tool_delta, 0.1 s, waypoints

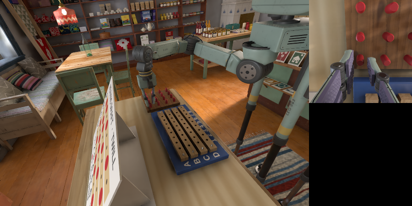R -69 407 654, 0 100 0, 96 0 27, 23. Base. Camera 472, -6 54 84, 99 11 0

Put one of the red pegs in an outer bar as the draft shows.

R499501513500500500500 B500500500
